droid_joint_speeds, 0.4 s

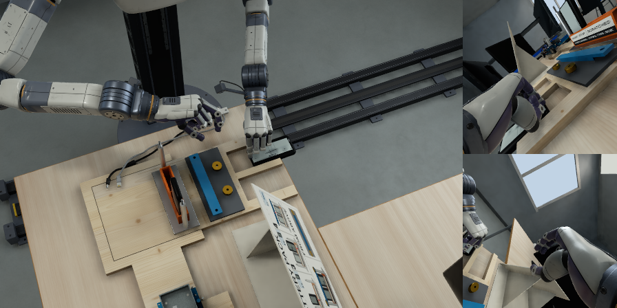R joints 49 49 -58 117 -100 29 139, 521 -31 285, 50 43 -75, 0 87 50, 32, tips 15 24 124, 24 70 125, 6 70 125, -10 41 66, -21 39 59. L joints -12 17 -21 107 -1 -22 13, 485 109 23, 48 -18 -86, -81 29 -52, 0, tips 21 -44 81, 17 -50 125, 6 -43 75, -10 -40 66, -22 -39 60. Torso joints 731. Camera 1143 -249 1340, -45 20 -87, 37 93 2

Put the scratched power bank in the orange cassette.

[0.00, 0.01, 0.00, 0.01, -0.01, 0.00, 0.01, 0.67, 0.000, 0.000, 0.000, 0.000, 0.000, 0.000, 0.000, 0.000, 0.000, 0.000, 0.000, 0.000, 0.000, 0.000, 0.000, -0.01, 0.16, 0.05, 0.30, 0.12, -0.23, 0.03, 1.00, 0.000, 0.000, 0.000, 0.002, 0.003, 0.000, 0.000, 0.000, 0.000, 0.000, 0.000, 0.000, 0.000, 0.000, 0.000, 0.001]
